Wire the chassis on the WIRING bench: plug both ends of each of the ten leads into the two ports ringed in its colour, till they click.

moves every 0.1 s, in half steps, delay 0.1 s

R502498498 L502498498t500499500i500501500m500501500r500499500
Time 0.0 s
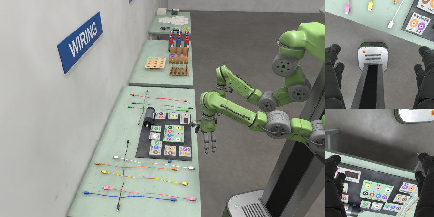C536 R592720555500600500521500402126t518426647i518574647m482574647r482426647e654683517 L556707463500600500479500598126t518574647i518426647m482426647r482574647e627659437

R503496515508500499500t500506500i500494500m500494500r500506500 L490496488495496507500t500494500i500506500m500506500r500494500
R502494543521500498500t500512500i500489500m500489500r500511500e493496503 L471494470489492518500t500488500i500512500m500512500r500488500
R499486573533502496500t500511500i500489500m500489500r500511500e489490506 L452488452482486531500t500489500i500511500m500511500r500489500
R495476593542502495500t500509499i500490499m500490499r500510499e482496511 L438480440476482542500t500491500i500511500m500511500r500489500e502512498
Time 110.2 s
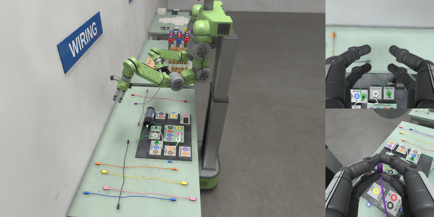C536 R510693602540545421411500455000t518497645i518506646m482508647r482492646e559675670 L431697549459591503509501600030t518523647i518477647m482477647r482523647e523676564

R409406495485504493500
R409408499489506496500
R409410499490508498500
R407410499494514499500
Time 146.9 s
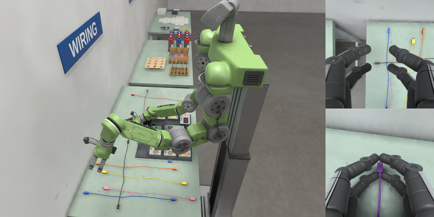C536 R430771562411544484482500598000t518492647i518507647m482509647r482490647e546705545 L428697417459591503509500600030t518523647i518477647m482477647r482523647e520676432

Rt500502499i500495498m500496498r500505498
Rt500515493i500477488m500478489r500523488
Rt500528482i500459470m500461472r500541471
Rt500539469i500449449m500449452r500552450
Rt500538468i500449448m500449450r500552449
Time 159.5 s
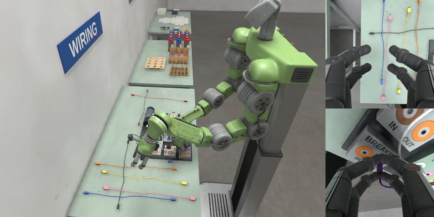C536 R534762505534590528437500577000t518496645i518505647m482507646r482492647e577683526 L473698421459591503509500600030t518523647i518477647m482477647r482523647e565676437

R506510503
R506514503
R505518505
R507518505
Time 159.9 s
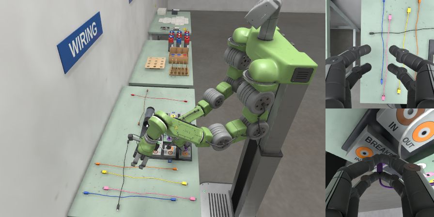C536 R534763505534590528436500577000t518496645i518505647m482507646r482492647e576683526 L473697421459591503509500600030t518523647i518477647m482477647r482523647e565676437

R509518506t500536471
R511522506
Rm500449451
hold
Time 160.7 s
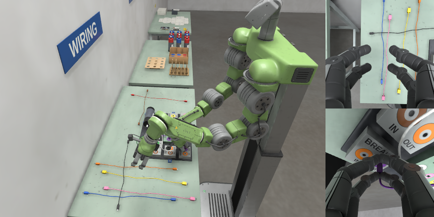C536 R534764505534590528436500577000t518496645i518505647m482507646r482492647e576683525 L473698421459591503509500600030t518523647i518477647m482477647r482523647e565676437

hold
hold
R506502503i500449449m500450451r500551450
R504498501t500527481i500459466m500458467r500543466
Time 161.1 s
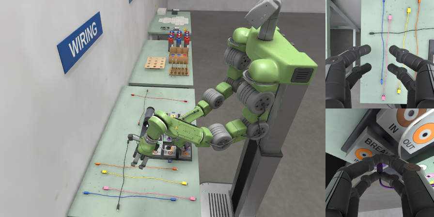C536 R534763505534590528437500577000t518496645i518505647m482507646r482492647e576683526 L473697421459591503509500600030t518523647i518477647m482477647r482523647e565676437

Rt500507495i500484489m500483489r500518489
R504496501t500491501i500507499m500504499r500496499
R504494501t500491501i500510500m500508500r500493500
R502488502m500508500r500492500
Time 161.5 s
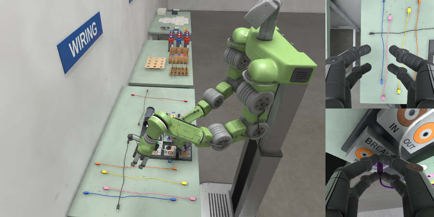C536 R534763505534590527437500577000t518491645i518507645m482509646r482491646e576683526 L473697421459591503509500600030t518523647i518477647m482477647r482523647e565676437

R502480502t500496501m500506501
R502470502m500501501r500498501e502494502
R502456502
R498444502m500499500r500501500
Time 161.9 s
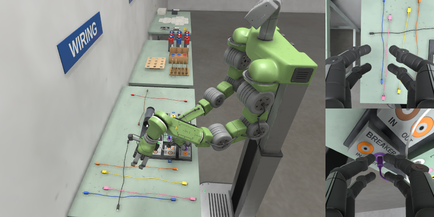C536 R534759505533590527437500577012t518486646i518514646m482516647r482485646e577682526 L473697421459591503509500600030t518523647i518477647m482477647r482523647e565676437

R483444503498504502500
R460446505497508506500
R433434510492512511500
R413418521489516514500
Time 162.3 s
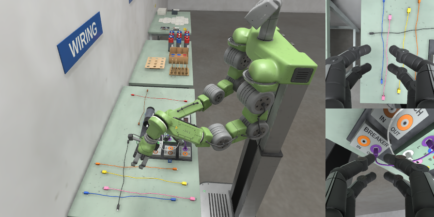C536 R528746505532592524440500580013t518485647i518514646m482515647r482486647e576676527 L473697421459591503509500600030t518523647i518477647m482477647r482523647e565676437

R408414536489520518500
R409418550488522520500t500497500i500503500m500503500r500497500
R413424565487522524500t500492500i500509500m500508500r500491500
R419428577487524526500t500492500m500508500r500492500
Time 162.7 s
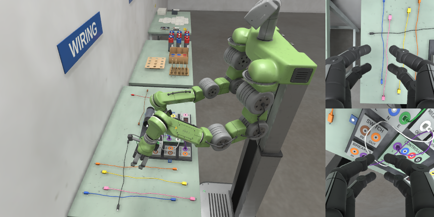C536 R508729513522597511452500588016t518484647i518516646m482516647r482484646e569668530 L473698421459591503509500600030t518523647i518477647m482477647r482523647e565676437

R427434588489526526500
R433440598491526527500
R442448607493526529500
R449452613492526531500
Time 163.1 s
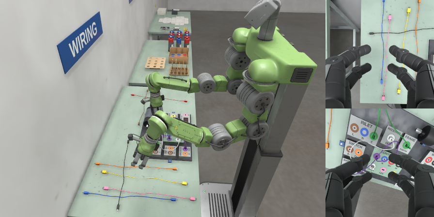C536 R491715533503600500470501595030t518477647i518523646m482523647r482477647e566664538 L473697421459591503509500600030t518523647i518477647m482477647r482523647e565676437

R462458619494526531500
R473464623497526530500
R487470628497526530500
R502474631498526530500
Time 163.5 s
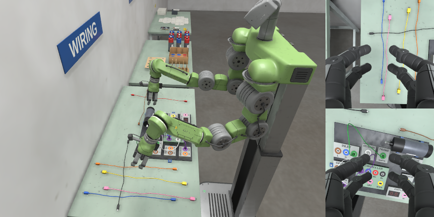C536 R482707558481598497489500599030t518477647i518523646m482523647r482477647e568666548 L473697421459591503509500600030t518523647i518477647m482477647r482523647e565676437

R519480630501526529500
R530486622502524525500
R530492589503516519500
R525498551502508511500
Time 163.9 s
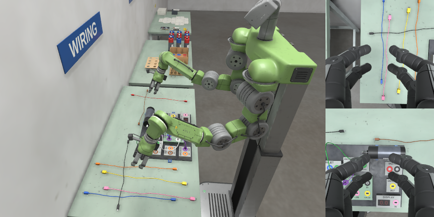C536 R486703585462593502507501600030t518477647i518523646m482523647r482477647e576670555 L473697422459591503509500600030t518523647i518477647m482477647r482523647e565676437

R512500521
hold
Re489532504
hold
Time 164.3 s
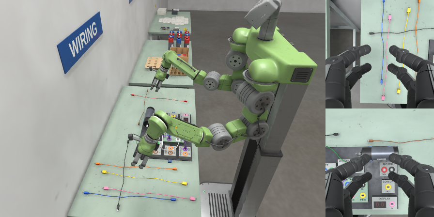C536 R488703590459591503509500600030t518477647i518523646m482523647r482477647e579671556 L473697422459591503509500600030t518523647i518477647m482477647r482523647e565676437

hold
Re494518501
hold
hold
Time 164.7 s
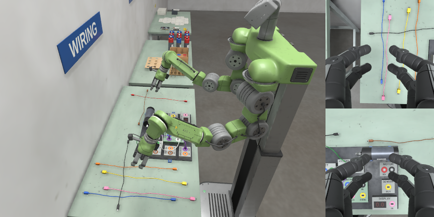C536 R488703590459591503509500600030t518477647i518523646m482523647r482477647e578674557 L473697422459591503509501600030t518523647i518477647m482477647r482523647e565676437

Re498508500
B503496500
B509488500
B516478500
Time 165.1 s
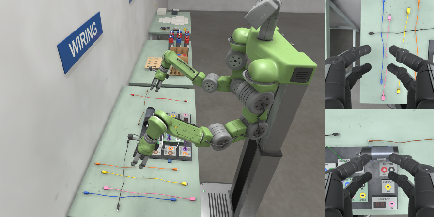C536 R487702590459591504509500600030t518477647i518523646m482523647r482477647e578675557 L473697422459591503509500600030t518523647i518477647m482477647r482523647e564676437

B523470500
B529463500
B533457500
B536452500
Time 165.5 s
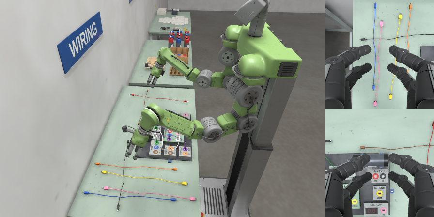C536 R478702605459591504509500600030t518477647i518523646m482523647r482477647e569675570 L463697437459591503509500600030t518523647i518477647m482477647r482523647e556676450

B539448500
B541446500
B541446500
B540447500
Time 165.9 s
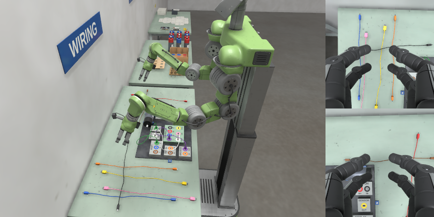C536 R463703629459591503509500600030t518477647i518523646m482523647r482477647e555675593 L448697461459591503509500600030t518523647i518477647m482477647r482523647e542676473

B538450500
B535453500
B532458500
B527465500
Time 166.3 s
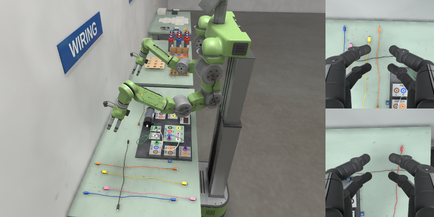C536 R449703652460591503509500600030t518477647i518523646m482523647r482477647e541675616 L434697484459591503509501600030t518523647i518477647m482477647r482523647e528676496

B521473500
B515481500
B508489500
hold
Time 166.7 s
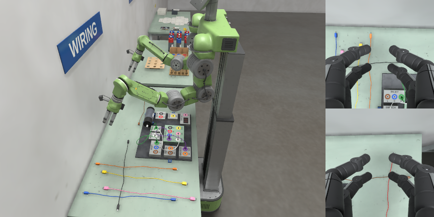C536 R441703664460591503509501600030t518477647i518523646m482523647r482477647e532675629 L426697496459591503509501600030t518523647i518477647m482477647r482523647e519676509

hold
hold
hold
R499502504500502500500
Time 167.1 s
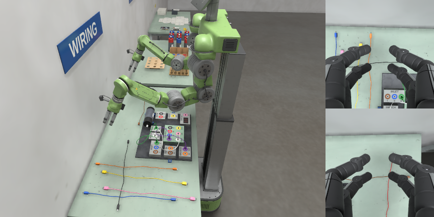C536 R442702662459591504509500600030t518477647i518523646m482523647r482477647e532675630 L427697495459591503509500600030t518523647i518477647m482477647r482523647e519676510

hold
hold
hold
R505496497
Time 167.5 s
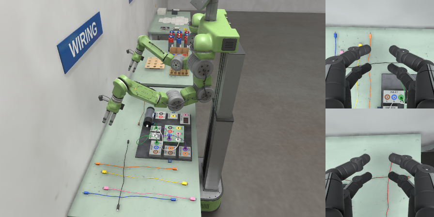C536 R441703664460591504510500600030t518477647i518523646m482523647r482477647e532675630 L426698496459591503509501600030t518523647i518477647m482477647r482523647e518676510

hold
R502498498 L499500496501500506500
L489504492503500519500
L480514486504498531500
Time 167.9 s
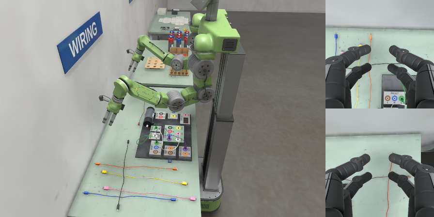C536 R442703663459591504509500600030t518477647i518523646m482523647r482477647e532675630 L426697495456590504509500600030t518523647i518477647m482477647r482523647e519677510

L475532481503498539500
L475548479503498539500
L475560479503498539500
L473570479501498537500
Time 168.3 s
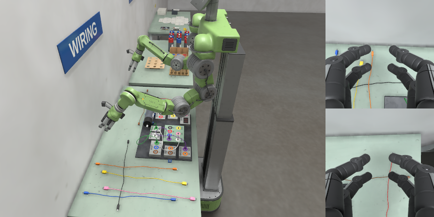C536 R442703663459591504509500600030t518477647i518523646m482523647r482477647e532675630 L420705491434575505508499600030t518523647i518477647m482477647r482523647e527687511

L475580481502498535500
L475588483502498535500
L477598483502498533500
L481602484501498529500
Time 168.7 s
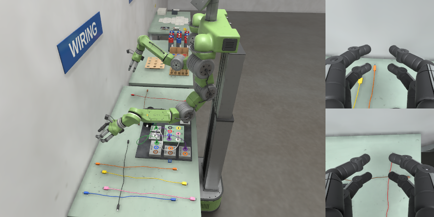C536 R442703663459591504509500600030t518477647i518523646m482523647r482477647e532675630 L413722487418557506507500600030t518523647i518477647m482477647r482523647e535697512

L482598487501498527500
L486592489502498523500
L490586490501498518500
L492576490499498516500
